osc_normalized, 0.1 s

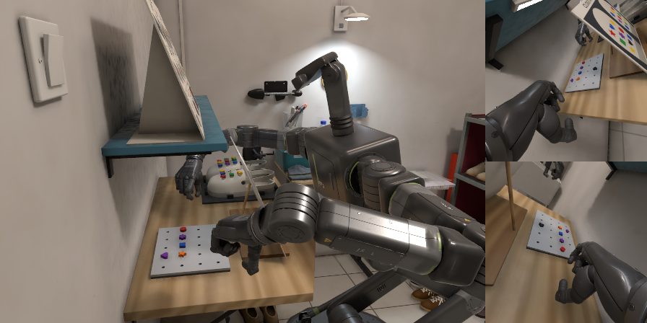R 522 -150 62, 3 22 -98, 40 89 21, 22, tips 17 21 106, 17 73 107, 6 43 74, -10 40 66, -22 39 60. L 469 328 129, 15 -23 -96, -50 82 -27, 23, tips 16 -20 106, 16 -73 107, 6 -44 74, -10 -40 66, -21 -39 59. Base. Camera 569 913 514, -19 -94 -29, -98 20 -1

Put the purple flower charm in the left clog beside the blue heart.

[0.051, 0.132, -0.026, -0.044, 0.013, -0.024, 0.55, 0.000, 0.000, 0.000, 0.000, 0.000, 0.000, 0.000, 0.000, 0.000, 0.000, 0.000, 0.000, 0.000, 0.000, 0.000, 0.000, 0.002, 0.000, 0.000, 0.000, 0.000, 0.52, 0.000, 0.000, 0.000, 0.000, 0.000, 0.000, 0.000, 0.000, 0.000, 0.000, 0.000, 0.000, 0.000, 0.000, 0.000, 0.000, 0.000, 0.000]
